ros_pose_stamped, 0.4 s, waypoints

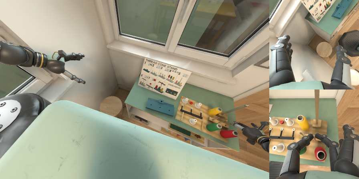R 460 -631 169, 71 2 -70, 3 -100 0, 3, tips 0 -11 145, 23 84 142, 0 10 147, -23 84 142. L 354 420 464, 56 -36 -75, -80 -49 -36, 126, tips 0 76 145, 23 -74 147, 0 -74 147, -23 -74 147. Base. Camera 115 21 837, 48 17 -86, 32 -95 0
right_pose: {position: {x: 0.4597, y: -0.6306, z: 0.1687}, orientation: {x: -0.923, y: -0.014, z: -0.384, w: 0.007}}
right_gripper: {position: 0.0031}
right_thumb: {thumb_x: 0.0000, thumb_y: -0.0109, thumb_z: 0.1447}
right_index: {index_x: 0.0230, index_y: 0.0838, index_z: 0.1423}
right_middle: {middle_x: 0.0000, middle_y: 0.0100, middle_z: 0.1467}
right_ring: {ring_x: -0.0230, ring_y: 0.0838, ring_z: 0.1423}
left_pose: {position: {x: 0.3535, y: 0.4202, z: 0.4637}, orientation: {x: 0.786, y: -0.507, z: 0.353, w: 0.000}}
left_gripper: {position: 0.1261}
left_thumb: {thumb_x: 0.0000, thumb_y: 0.0758, thumb_z: 0.1449}
left_index: {index_x: 0.0230, index_y: -0.0741, index_z: 0.1465}
left_middle: {middle_x: 0.0000, middle_y: -0.0741, middle_z: 0.1465}
left_ring: {ring_x: -0.0230, ring_y: -0.0741, ring_z: 0.1465}
base: {forward: 0.0000, left: 0.0000, turn_left: 0.000}

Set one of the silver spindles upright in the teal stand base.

right_pose: {position: {x: 0.4616, y: -0.5422, z: 0.2090}, orientation: {x: -0.917, y: -0.063, z: -0.393, w: 0.028}}
right_gripper: {position: 0.0000}
right_thumb: {thumb_x: 0.0000, thumb_y: -0.0056, thumb_z: 0.1425}
right_index: {index_x: 0.0230, index_y: 0.0799, index_z: 0.1436}
right_middle: {middle_x: 0.0000, middle_y: 0.0004, middle_z: 0.1429}
right_ring: {ring_x: -0.0230, ring_y: 0.0799, ring_z: 0.1436}
left_pose: {position: {x: 0.3530, y: 0.4207, z: 0.4637}, orientation: {x: 0.786, y: -0.507, z: 0.354, w: 0.000}}
base: {forward: 0.0000, left: -0.0001, turn_left: 0.000}
